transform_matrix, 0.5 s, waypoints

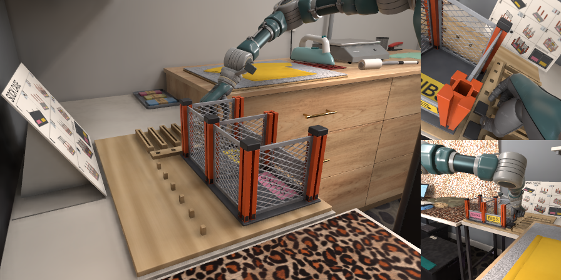R 524 -380 65, 1 20 -98, 99 -11 -1, 19, tips 15 23 124, 15 70 125, 7 43 74, -10 40 66, -21 39 60. Base. Camera 1011 380 401, -48 -79 -39, -85 52 -1
matrix: 0.115 0.993 0.009 0.524 0.974 -0.115 0.195 -0.380 0.195 -0.014 -0.981 0.065; gripper: 0.019; thumb: 0.015 0.023 0.124; index: 0.015 0.070 0.125; middle: 0.007 0.043 0.074; ring: -0.010 0.040 0.066; little: -0.021 0.039 0.060
base: 0.000 0.000 0.000

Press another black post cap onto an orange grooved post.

matrix: 0.118 0.993 0.021 0.528 0.971 -0.120 0.205 -0.373 0.206 -0.004 -0.978 0.039; index: 0.015 0.069 0.125; middle: 0.007 0.043 0.073
